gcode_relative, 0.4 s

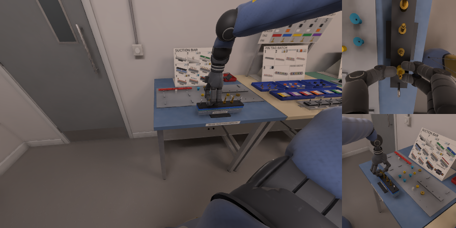R 515 -497 67, 0 0 -100, -93 38 0, 8, tips 0 -16 158, 15 14 160, -15 15 160. Base. Camera 129 -47 428, 69 -36 -63, -47 -88 0

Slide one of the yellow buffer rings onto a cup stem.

G91 G1 X-0.3 Y-0.2 Z5.3 A0.0 B0.0 C0.0 S18.9
M100 (thumb) 0.0 -4.8 0.4
M100 (index) 0.0 5.6 0.2
M100 (middle) 0.0 4.6 0.3
